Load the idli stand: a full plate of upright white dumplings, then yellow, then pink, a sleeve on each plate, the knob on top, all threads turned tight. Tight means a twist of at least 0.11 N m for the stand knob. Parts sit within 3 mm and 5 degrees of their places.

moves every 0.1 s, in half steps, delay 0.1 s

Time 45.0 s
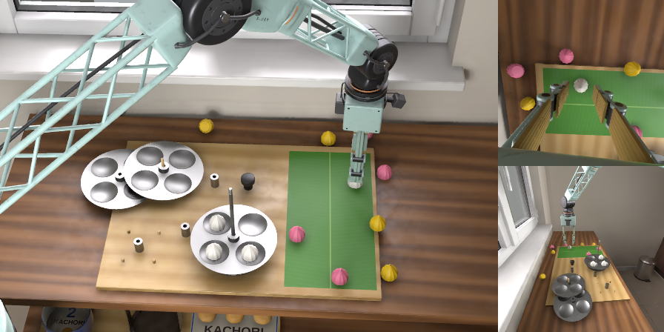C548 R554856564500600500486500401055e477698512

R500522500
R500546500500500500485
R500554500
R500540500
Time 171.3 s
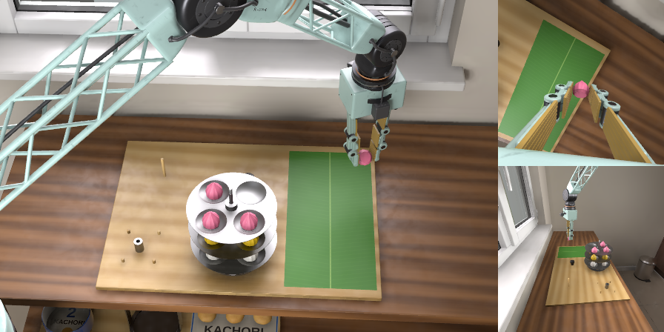C548 R557845561501600503595498532037e476690507

R491510446505482506500
R489514447504482505500
R491516448505482504500
R492518447506480505500
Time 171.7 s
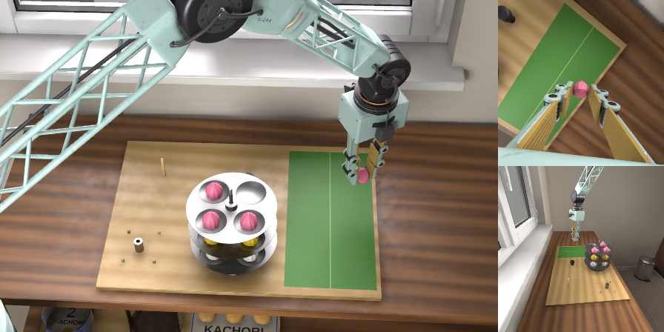C548 R555847549497600507589499545037e479686499

R489530437510476507500
R489544432510472510500
R492552437512474511500
R496548455510478510500
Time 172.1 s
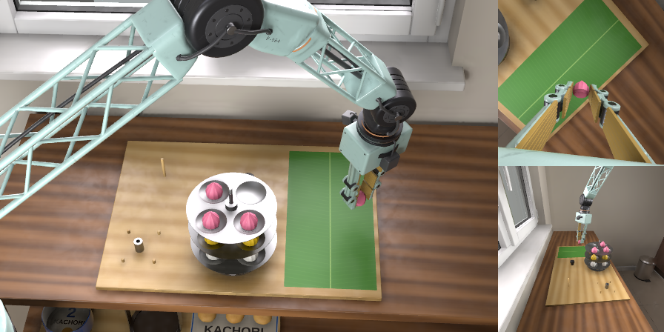C548 R552853536491599513580499560037e484687490

R496532475505488506500
hold
R497498500500500500500
R500500500
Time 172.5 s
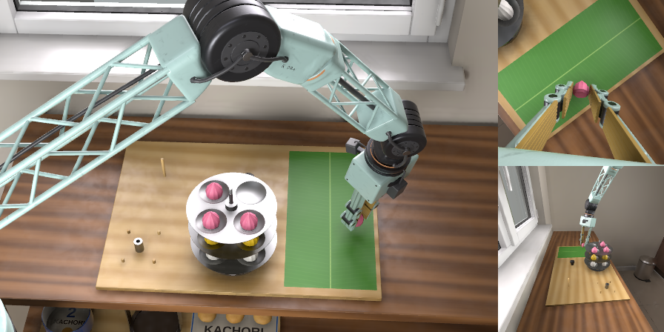C548 R552860530485597517573500568037e489692484

hold
hold
hold
R499514502
